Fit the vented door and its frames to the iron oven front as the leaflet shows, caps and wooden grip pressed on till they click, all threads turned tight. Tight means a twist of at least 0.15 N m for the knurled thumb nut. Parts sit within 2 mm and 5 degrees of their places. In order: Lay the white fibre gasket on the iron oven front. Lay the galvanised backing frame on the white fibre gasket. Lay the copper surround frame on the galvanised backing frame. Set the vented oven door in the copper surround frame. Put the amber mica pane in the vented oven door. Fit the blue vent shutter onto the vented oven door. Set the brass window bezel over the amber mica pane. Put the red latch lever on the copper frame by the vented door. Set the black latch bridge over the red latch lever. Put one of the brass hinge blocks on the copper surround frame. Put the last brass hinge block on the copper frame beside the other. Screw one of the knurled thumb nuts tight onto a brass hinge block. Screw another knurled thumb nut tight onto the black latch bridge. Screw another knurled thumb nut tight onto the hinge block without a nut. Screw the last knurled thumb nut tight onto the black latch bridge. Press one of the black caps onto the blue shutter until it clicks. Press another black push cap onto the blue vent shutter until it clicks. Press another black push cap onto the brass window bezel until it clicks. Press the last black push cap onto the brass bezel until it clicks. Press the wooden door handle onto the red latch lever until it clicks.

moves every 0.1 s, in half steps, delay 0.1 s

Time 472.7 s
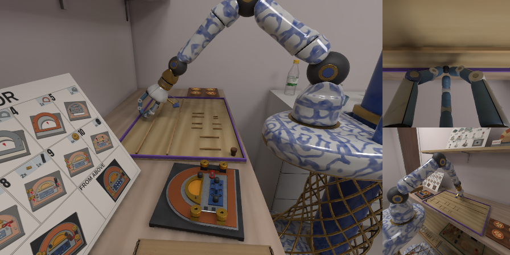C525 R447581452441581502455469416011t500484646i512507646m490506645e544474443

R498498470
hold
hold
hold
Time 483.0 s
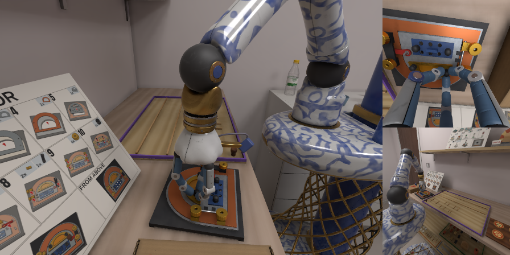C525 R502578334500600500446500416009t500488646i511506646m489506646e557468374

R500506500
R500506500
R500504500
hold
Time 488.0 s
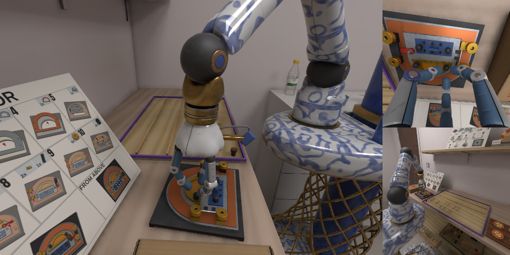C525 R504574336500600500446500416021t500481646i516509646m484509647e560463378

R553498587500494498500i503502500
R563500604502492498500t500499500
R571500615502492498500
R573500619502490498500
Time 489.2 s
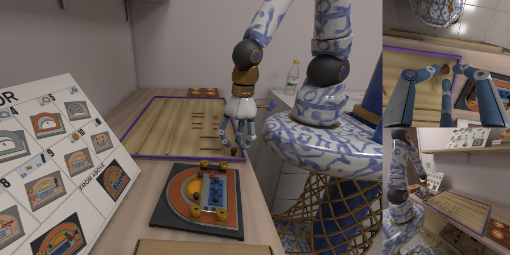C525 R533576384501600500457500410029t500477647i520511646m481511647e577446402

hold
R494512501500502500500
R492524499
R492526499500502500500e479512483
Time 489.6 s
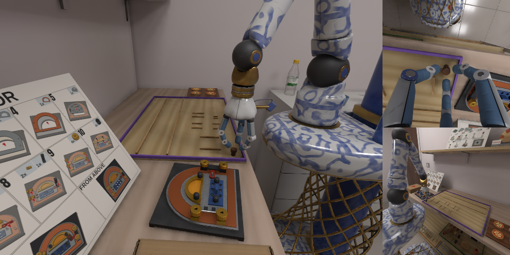C525 R532578384501600500457500410029t500477647i520511646m481511647e574447401

R498520498
R500512500
hold
R500500500
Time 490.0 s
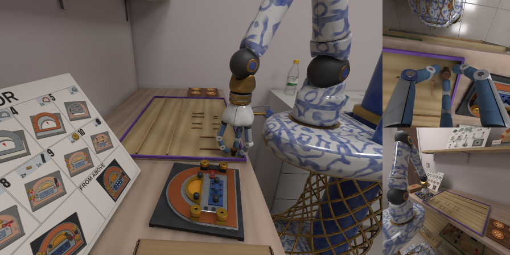C525 R532581384501600500456501410029t500477647i520511646m481511647e572448399

Rt500503500i498499500m503498500
Rt500505500i496498500m504497500
Rt500505500m504497500
Rt500505500i496498500m505497500
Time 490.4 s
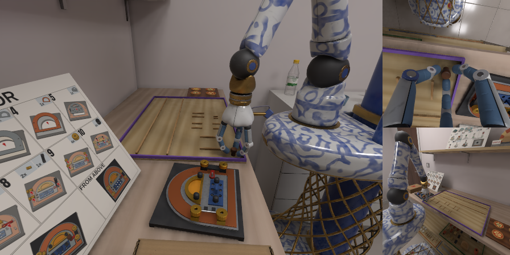C525 R532581384501600500456501410023t500481647i517510646m483510647e572448399

Rt500505500i496497500m505497500
Rt500505500i496497500m505497500
Rt500503499i497498499m504498498
Rt500509495i490494494m512494493
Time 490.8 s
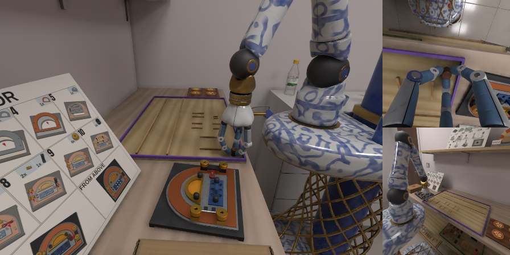C525 R532581384501600500456500410016t500485648i515509647m486508648e573448399

Rt500514492i482490489m518490488
Rt500516491i480489487m520488487
hold
hold
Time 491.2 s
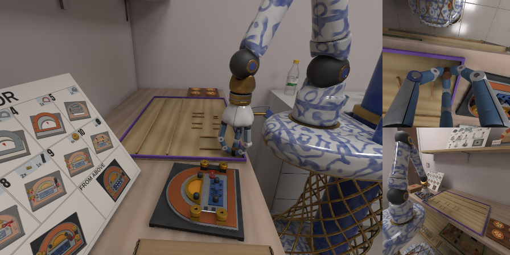C525 R532581384501600500456501410013t500486646i514508646m488507646e572448399

R500498500
R500490500
R500480500
R500476502
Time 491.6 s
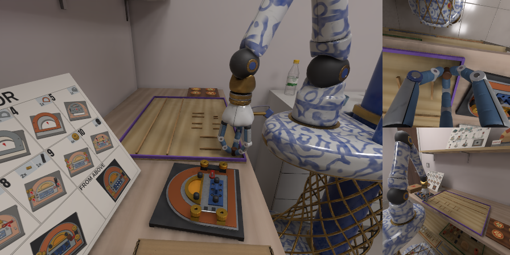C525 R532580384501600500456500410013t500486646i514508646m488507646e574448400

R500478502
R500486500
hold
hold
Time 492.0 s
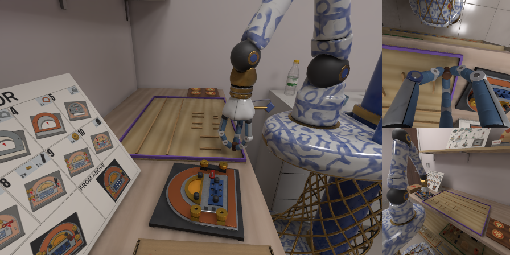C525 R532576384501600500456500410013t500486646i514508646m488507646e577446401

hold
R497482496
R490464485500496500500
R474466459500486502500
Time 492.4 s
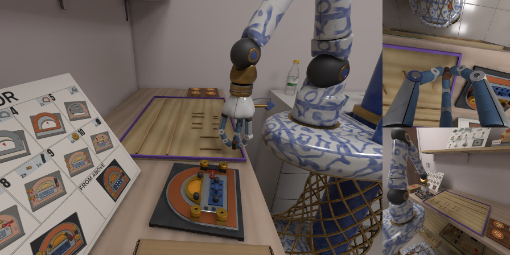C525 R531573383501600500457500410013t500486646i514508646m488507646e579446402

R458478431500476502500
R443490409500470500500
R437494400500468500500
R442500407500470502500
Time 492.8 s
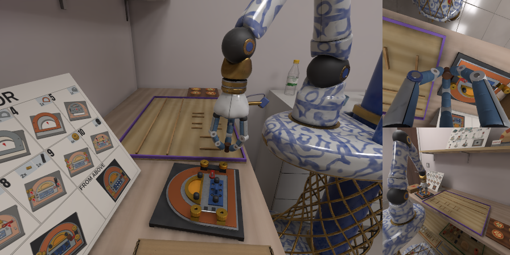C525 R520570366501600500476500403013t500486646i514508646m488507646e572450395

R453506422500474502500
R468514448498484502500
R482520470498490502500
R492514489
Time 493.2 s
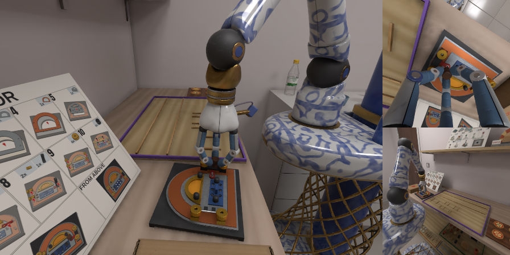C525 R513573354500600500489500401013t500486646i514508646m488507646e565455389

hold
hold
hold
R499502504t500521487i473484480m527485479
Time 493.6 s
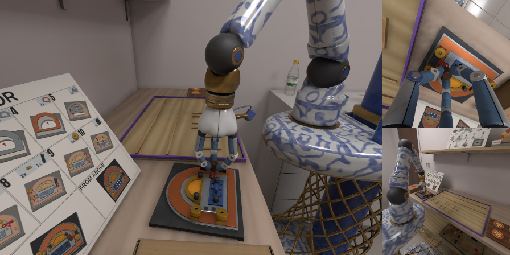C525 R513573353499600500490500401013t500486646i514508646m488507646e564455388

R499506504t500523485i471483477m530483476
Rt500524485i470482476
hold
Rt500523486
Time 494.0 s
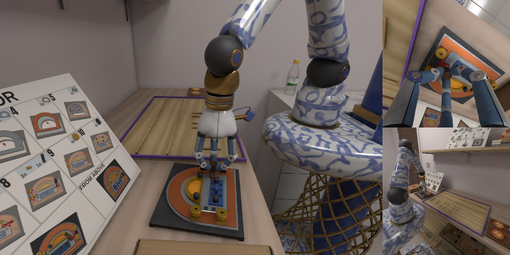C525 R513574354499600500490500401013t500487646i514508646m488507646e564456388

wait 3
R500502500
R500506500
R500506500
R500506502
R500506502
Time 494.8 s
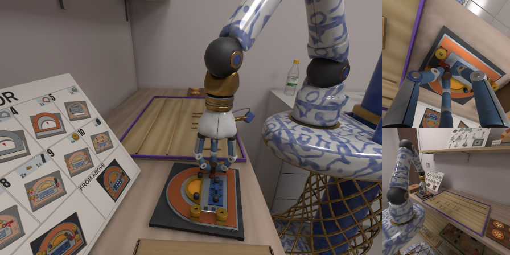C525 R513575354499600500490500401013t500487646i514508646m488507646e563456388

R500506500
R500508500
hold
R498506500500500498500
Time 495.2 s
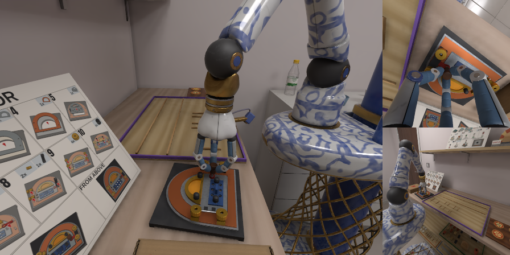C525 R513576354499600500490500401012t500487646i514508646m488507646e563456388

R500504500
R500502500
R500500502
R498500502
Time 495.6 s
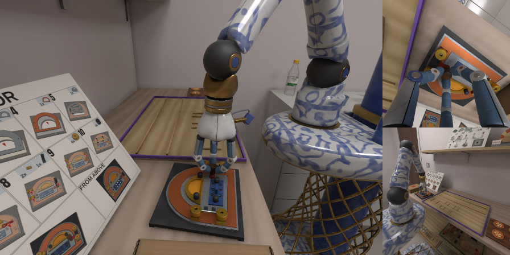C525 R513576354500600500490500401012t500487646i514508646m488507646e563457388

R498504500
R500506500
R500510500
R500510500498500500500
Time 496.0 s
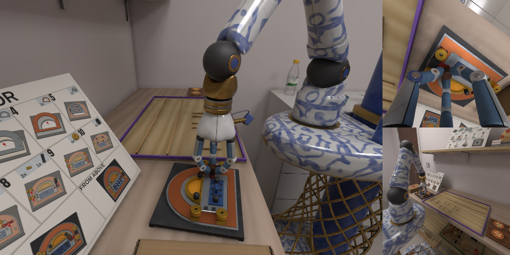C525 R512577354500600500490500401012t500487646i514508646m488507646e562457388

R500512500
R500514500
R500514500
R500516500
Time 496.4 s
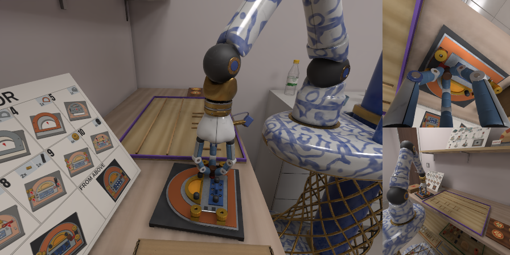C525 R512578354500600499489499401012t500487646i513508645m488507646e561457388

R500516500502500498500t500524485i471483478
R500518500
R500518500500500498500
R502520500500500498500
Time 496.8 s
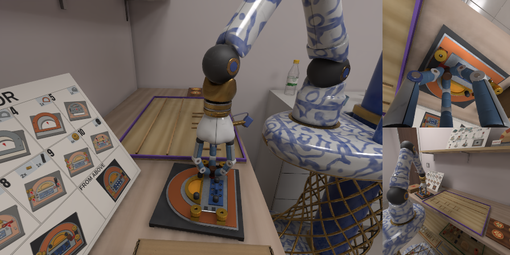C525 R512578354500600499489499401012t500487645i514508645m488507645e561458388

R502522500
R502524500501500496500
R502526500
R502528500
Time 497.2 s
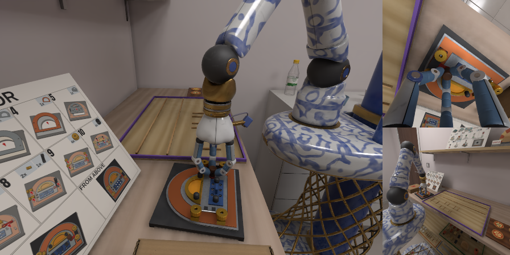C525 R512578354502600499489499401012t500487645i514509645m488507645e560458388

R502528500
R502530500499500496500
R502530502
R502526502
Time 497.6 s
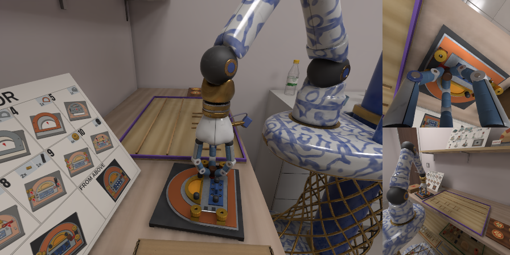C525 R512580354502600498490498401005t500489644i512507644m493504643e559459388

R507524503500500500500t500521487m523487482
R504528501501498504500
R504530499499498506500
R504530499497498508500
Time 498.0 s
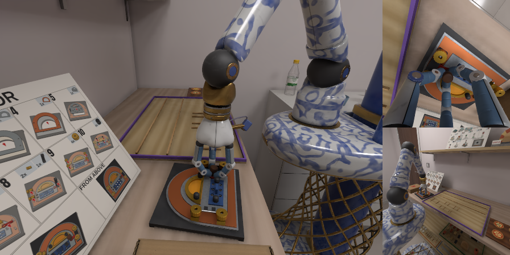C525 R512581354498600497491497400005t500490644i512507644m493504642e561458388

R502532498497498508500
R501532496501498508500
R499532496503496506500
R498532498504496501500
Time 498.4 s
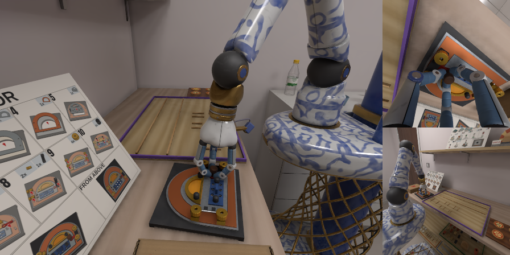C525 R512581354490599496493496400005t500492642i512508645m492505643e563457387

R496532499504496499500
R496532499504498497500t500517490m525485480
R496502499500500500500
hold
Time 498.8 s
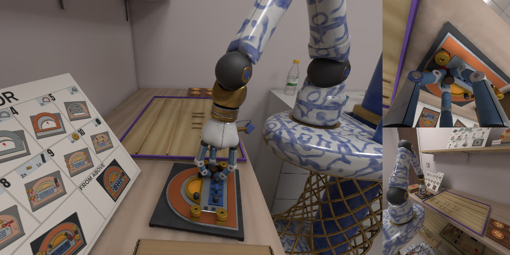C525 R512581354489599498496497400005t500492642i512509645m492504643e564456387

hold
Rt500518488m524496484
Rt500516490i475479479m522496484
hold
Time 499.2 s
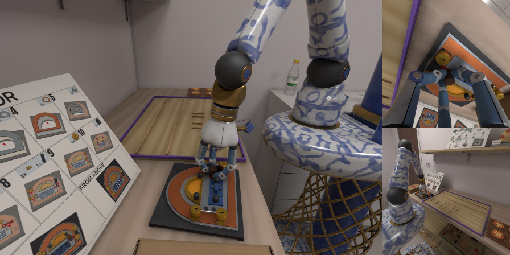C525 R512581355490599498495497400004t500493642i510511644m494495641e564456387

R495500495500502498500
R495494495501502496500
R497488494501504496500
R497484494499504496500i476478479
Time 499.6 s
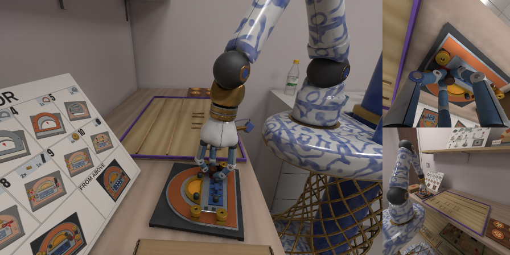C525 R512580354492600498495498400004t500493642i510511644m494494641e564457387

R497482494499504496500t500517489
R495482495501504496500
R499484496503504493500t500517489i482487485m524496483
R502484498501504494500
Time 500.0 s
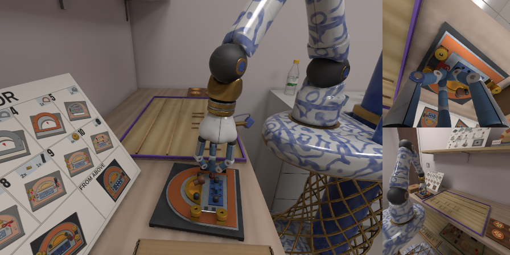C525 R512577353495600499492499400000t500494642i501504640m493494641e564456388

R502486500501502494500t500494505i509502507m499511506
Rt500496505i508499507m501510506
R500498500t500497504
Rt500503501i500498502m506503501
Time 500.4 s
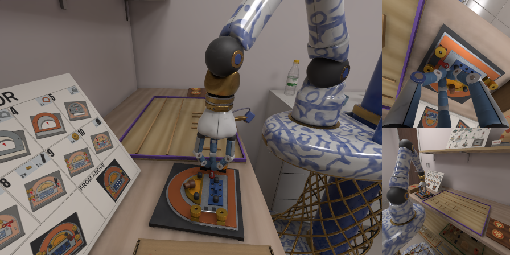C525 R512575353499600500490500400002t500491646i507505646m490502647e564456388

Rt500505500i496497500m505498500
Rt500505498i494497497m507497497
Rt500505498i494496497m507496497
Ri494496497m507496496
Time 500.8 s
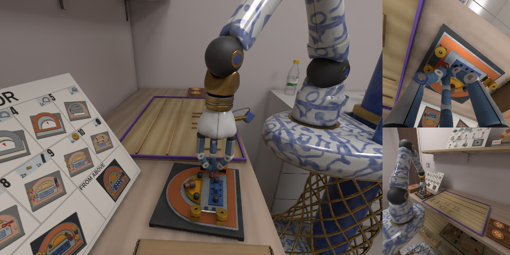C525 R512575353498600500490500400000t500493647i507504647m494504648e564456388

Rt500505498
R500496500500496500500t500504498i495497497m506497497
R496490499500490500500t500497499i501501498m499501498
R493486495500480500500t500488499i510506499m490506499
R489490492502472500500t500485499i513508499m487508499
R486498490502468500500t500487500i512507501m488507500
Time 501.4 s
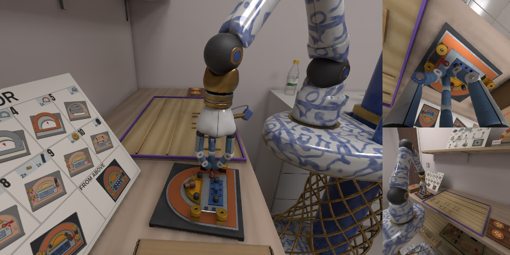C525 R511573352499600500501500400009t500486646i511506646m490506646e563456389

R486500488502466500500
R486500490500466500500
R486500490500466500500
R486500490502466500500
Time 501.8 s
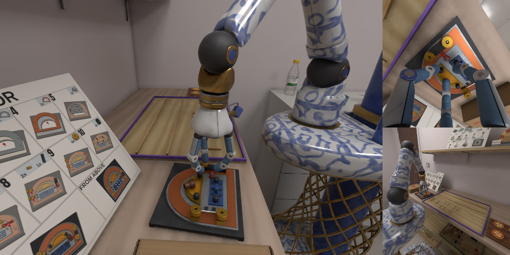C525 R509573350499600500522500402030t500476647i520512647m480511646e561457389

R486500490502466500500
R486500490500466500500
R486500490500466500500
R486500490502466500500
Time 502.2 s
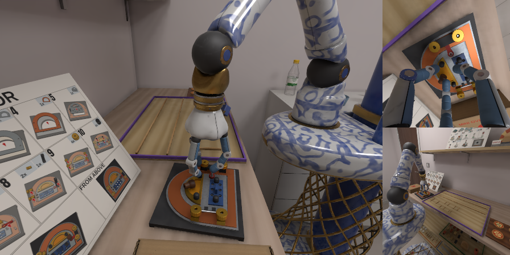C525 R506573348499600500545500411031t500476647i520512647m480512646e558459389

R486500490502466500500
R486500490500466500500
R486500490500466500500
R486500490500466498500
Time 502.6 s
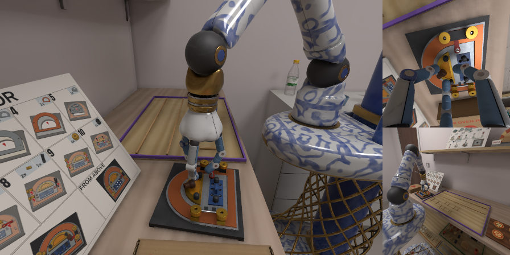C525 R503573346499600500568501427031t500476647i520512647m480512646e554462390

R486498488502466500500
R486500490500468500500
R491500491500474500500
R493498495500482500500
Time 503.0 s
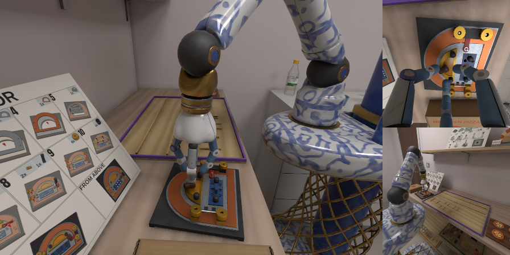C525 R500573343500600500583500445031t500476647i520512647m480512646e551465390

hold
R500500500500498500500
R500500500
hold
R504502501
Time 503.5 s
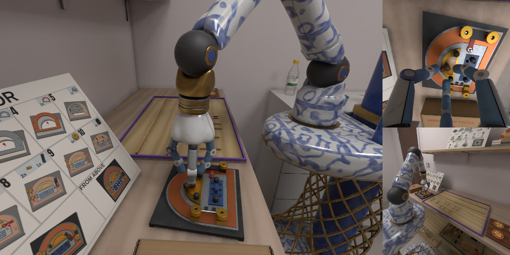C525 R499573343500600500587500450031t500476647i520512647m480512646e551465390

R517508506502506502500
R523516509503508504500
R517524506
R507528503500502502500
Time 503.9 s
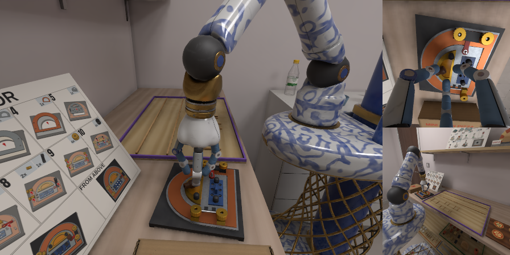C525 R503576344498600501585502447031t500476647i520512647m480512646e552464389

R500526502
R500516500
R500508500
hold
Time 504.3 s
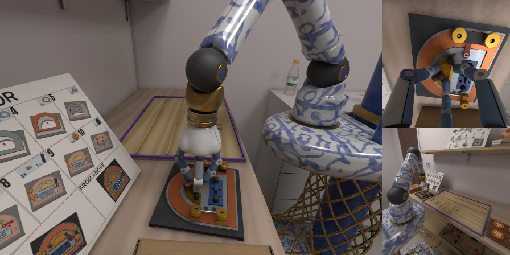C525 R503580344498600502584503446030t500476647i520512647m480511646e551465388

hold
Rt500502500i498499500m500500501
Rt500505500i495497500m503498501
Rm504498500
Rt500501500i499499500m501499500
R498500498t500502499i495497497m504498498
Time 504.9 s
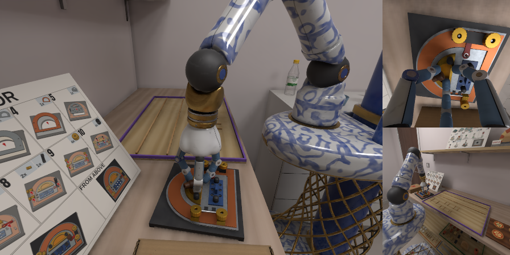C525 R503580344498600501584502446025t500480647i518511647m482510647e551465388

hold
Rt500501499i496497497m502498498
hold
Rt500501499m501498499
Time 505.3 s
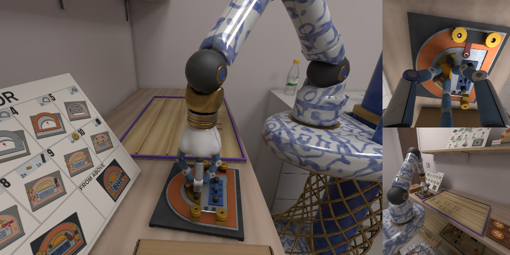C525 R503580344498600502584502446022t500481646i517511646m485510645e551466388

R496500501t500502499i496496498m502498499
Ri495495498m503498499
Rt500503499
Ri494494497m503497498
